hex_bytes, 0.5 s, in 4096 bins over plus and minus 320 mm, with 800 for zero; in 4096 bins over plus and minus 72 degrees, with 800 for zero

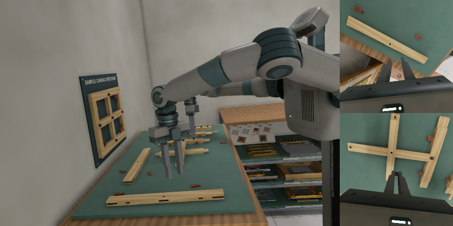R 85 363 1309, 0 100 0, 13 0 99, 12. L -25 340 778, 0 100 0, 86 0 51, 33. Base. Camera 1314, -2 17 98, 99 12 0

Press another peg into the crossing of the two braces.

8BD7A58058017FD7F9FFF7FB7FE801800800800BE0800802800
